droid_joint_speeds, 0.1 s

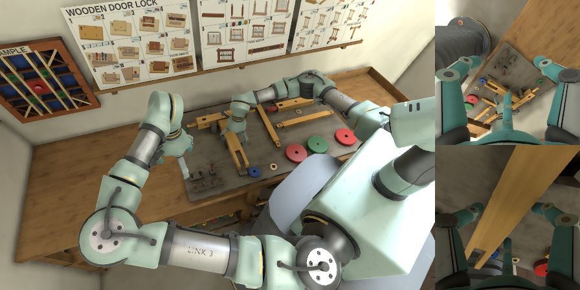R joints 77 26 -100 82 -126 85 -31, 546 -131 891, 3 2 -100, -41 -91 -3, 92, tips 0 -54 146, 47 27 146, -46 27 147. L joints 104 45 -91 106 -118 119 66, 473 229 1165, 0 0 -100, 71 70 0, 100, tips 0 58 147, 50 -29 147, -50 -29 147. Torso joints 471. Base. Camera 133 383 1780, 40 -39 -83, -68 -73 2

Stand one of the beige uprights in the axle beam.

[0.21, 0.06, 0.01, 0.19, 0.07, 0.17, 0.01, 0.35, 0.000, 0.000, 0.000, 0.000, 0.000, 0.000, 0.000, 0.000, 0.000, 0.00, 0.00, 0.00, 0.00, 0.00, 0.00, 0.00, 0.29, 0.000, 0.000, 0.000, 0.000, 0.000, 0.000, 0.000, 0.000, 0.000, 0.000, 0.000, 0.000, 0.00]
